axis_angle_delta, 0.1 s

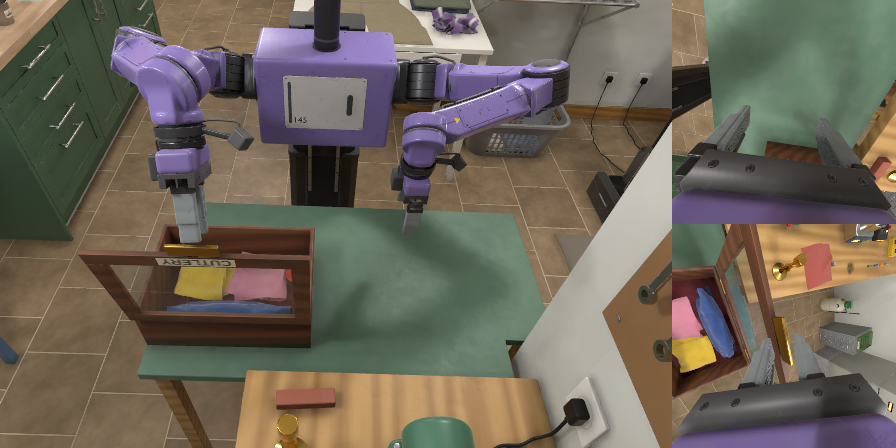R 667 -184 407, 50 7 -86, 87 1 50, 30. L 412 188 196, 0 -1 -100, 100 1 0, 91. Base. Camera 1131 8 931, -68 2 -73, -1 100 4

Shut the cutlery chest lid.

right position: 0.4 0.0 -0.7
base: 0.0 0.0 0.0
